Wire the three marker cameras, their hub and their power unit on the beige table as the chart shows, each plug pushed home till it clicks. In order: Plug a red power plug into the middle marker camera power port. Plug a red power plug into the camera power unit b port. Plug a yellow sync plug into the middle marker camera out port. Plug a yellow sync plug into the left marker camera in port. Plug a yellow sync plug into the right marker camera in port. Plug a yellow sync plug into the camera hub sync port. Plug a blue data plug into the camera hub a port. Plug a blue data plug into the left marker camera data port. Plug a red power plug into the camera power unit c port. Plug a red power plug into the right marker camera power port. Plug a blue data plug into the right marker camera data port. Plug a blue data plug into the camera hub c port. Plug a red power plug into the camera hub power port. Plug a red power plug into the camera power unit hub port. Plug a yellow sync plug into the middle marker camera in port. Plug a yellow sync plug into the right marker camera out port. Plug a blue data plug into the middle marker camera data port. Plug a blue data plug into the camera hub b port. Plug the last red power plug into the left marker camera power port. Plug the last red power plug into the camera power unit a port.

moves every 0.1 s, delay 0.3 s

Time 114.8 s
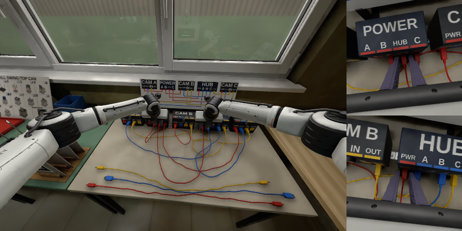C541 R544633373503592538600500491023e584549290 L476633379503592539600500491023e420559301

R514483472500516500500 L482483475500482500500
R518491468500518500500 L478491472499481500500
R521496467499518500500e518491490 L475496471499481500500e481498493
R521498467499517500500e517492490 L474498472499481500500e482497493
R522500467499517499500e517497490 L473500472499481500500
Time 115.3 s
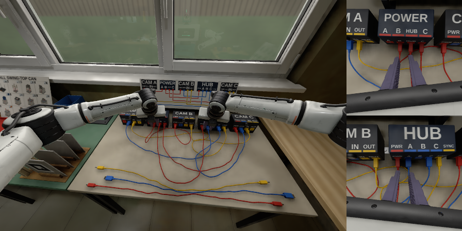C541 R548622362511592538596500472023e593542287 L469622369495592539599500513023e412555300

R522501467499517499500e516499490 L473502471499481501500
R522501467499517500500e516499489 L473502472499481501500
R522501467499518500500e516499489 L473501472499481500500
R522502467499518500500e515500489 L473501472500481500500
R522501468500517500500e515500488 L473502472499482501500
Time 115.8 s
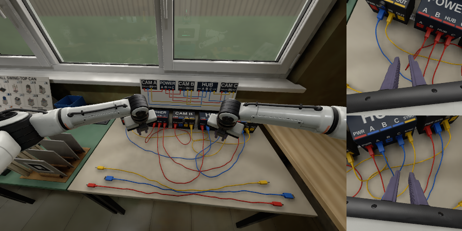C541 R560622343523592532582500442023e603540281 L455622353482592535588500547023e402554295

R522501468500517500500e515501487 L473501472499482500500
R522501467499517500500e514501487 L473501472500481500500
R522501467499517500500e514502486 L473502472499481500500
R522501468499517500500e514501485 L474501473499481500500
R522503468499518499500 L473502473499481501500
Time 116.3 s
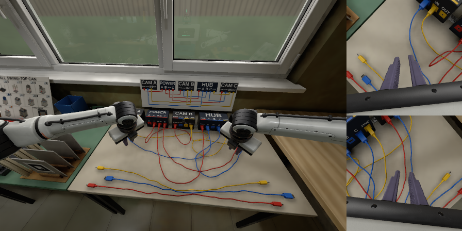C541 R572622325531592523558501419023e612540273 L440622337471592526566499575023e392555289

R523504468500518499500 L473504473500482501500
R523506469500517500500 L473506474500482500500
R523508471499517500500 L473508475499481500500
R521515477499516500500 L475515480499482500500
R519521485500515500500 L478521487500483500500
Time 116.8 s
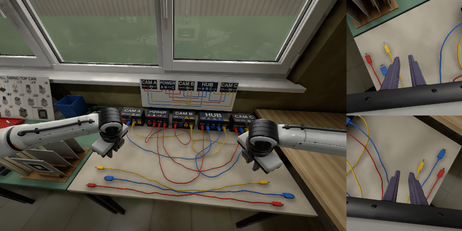C541 R585623307538592511528501404023e620541263 L425623322464592515536499593023e383556281

R512515492500509500500 L486515494500489501500
R504505498499503500500
R500501500
hold
hold
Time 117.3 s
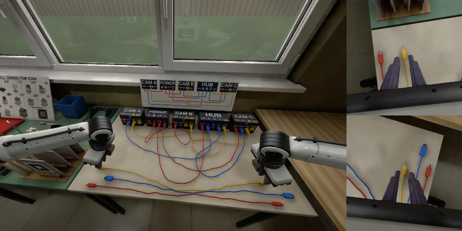C541 R594630298539592501504500400023e625544256 L414630315461592503508500600023e377558274

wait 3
L501501501
hold
L500500500
hold
R502504500 L497504500
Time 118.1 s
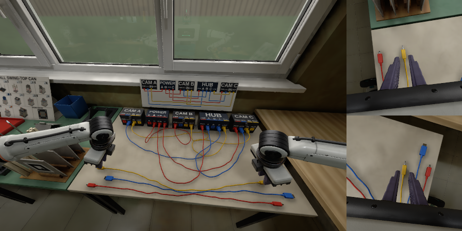C541 R593631298539592501504499400023e625544256 L415631315461592503509500600023e377558274

R506514501e500502500 L493514500
R508520501e500503500 L491520500
R507518501501500500500 L492519501
R506514500 L494515500
R505511500 L496510500
R503507500 L497507500
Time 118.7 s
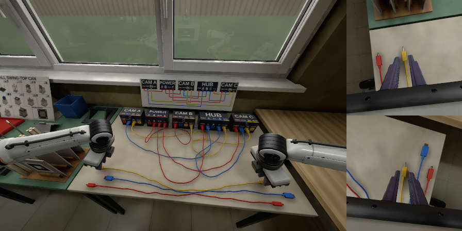C541 R596635299539592501504499400023e625545256 L412635315461592503509500600023e377559272

R501503500
hold
hold
R499500500500500500477 L500499500500500500477
hold
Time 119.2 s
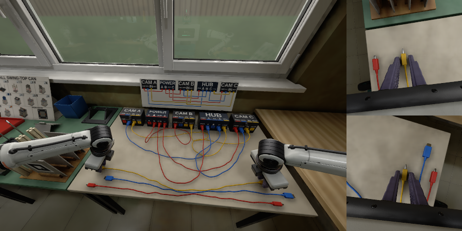C541 R598641299539592502504500400023e625547255 L410641315461592503509500600023e376561271

R500500500 L500500500
hold
hold
hold
R498494500500499500500 L504493500500502499500
R493482501500496500500 L512478501500505499500e501491505
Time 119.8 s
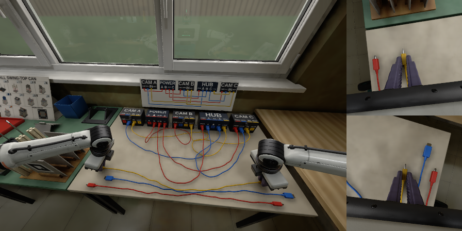C541 R598641299539592502504500400012e625547255 L410641315461592503509500600012e376561271

R491473505500492500500 L522468504500509500500e507490513
R494473511500488500500 L532470509500514501500
R499478516499485500500 L539477514499517500500
R504484522499484500500 L542485518499518500500
R507489525500483499500 L544491521500518500500
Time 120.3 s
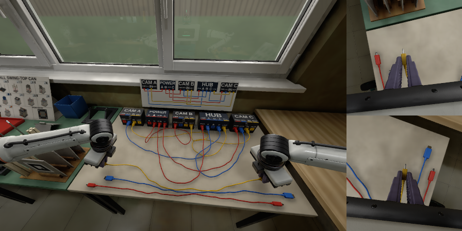C541 R595632300539592505513500401012e625545255 L417631316462592508519500598012e377558274

R509492527501483499500 L544496522501518500500
R511495527501483500500 L544499523501518500500e529499523
R512497526500483500500 L544500523500518499500
R512498527500483500500e503496497 L544500523500518499500
R512499527501484500500e501495497 L544500523500518499500
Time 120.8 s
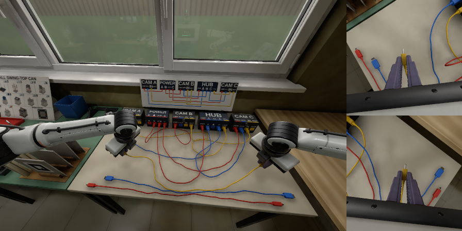C541 R599625315535592518546500411012e627541253 L443625328467592521554500584012e394559290

R512500526501484500500 L543500523501518500500
R512500526500483500500 L544500523501518500500
R512499526500483500500 L544500522500519499500
R512499526500483500500 L543499523500519499500
R512500526500483500500 L543499523501518499500e530494509
